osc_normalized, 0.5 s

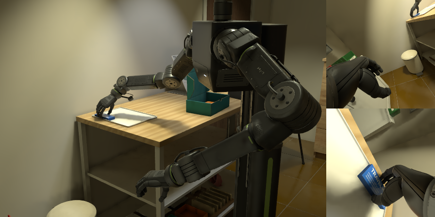R 497 -589 822, 27 -33 -91, 77 64 0, 40, tips 13 15 104, 17 68 105, 3 68 105, -10 65 102, -23 66 92. L 340 267 816, 16 -28 -95, -81 51 -29, 44, tips 13 -11 105, 18 -68 105, 3 -68 106, -10 -68 102, -23 -69 92. Base. Camera 436 1153 1339, -14 -95 -27, -99 15 -1

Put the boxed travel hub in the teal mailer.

[-0.018, -0.008, 0.279, -0.031, -0.043, -0.001, 0.41, -0.001, -0.009, 0.004, 0.003, -0.020, -0.005, 0.004, -0.016, -0.002, 0.000, -0.019, 0.000, 0.000, -0.025, 0.000, 0.001, -0.002, 0.000, 0.000, 0.000, 0.000, -0.09, 0.000, 0.000, 0.000, 0.000, 0.000, 0.000, 0.000, 0.000, 0.000, 0.000, 0.000, 0.000, 0.000, 0.000, 0.000, 0.000, 0.000, 0.000]
